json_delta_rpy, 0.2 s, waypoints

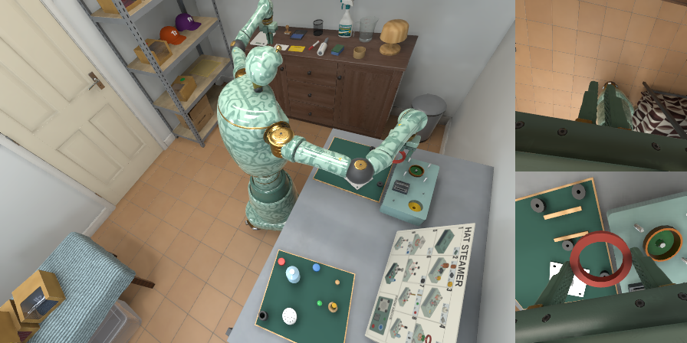R 525 -400 133, -1 1 -100, 64 -77 -1, 79. L 364 659 233, -1 0 -100, 62 -78 -1, 11. Base. Camera -110 -863 1072, 4 58 -81, 92 -34 -19

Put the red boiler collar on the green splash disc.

{"right": {"position": {"x": 27.7, "y": -45.0, "z": 3.5}, "rotation": {"roll": -0.5, "pitch": -0.4, "yaw": 0.0}, "grip": 0.67}, "left": {"position": {"x": 0.2, "y": 0.0, "z": -0.1}}}
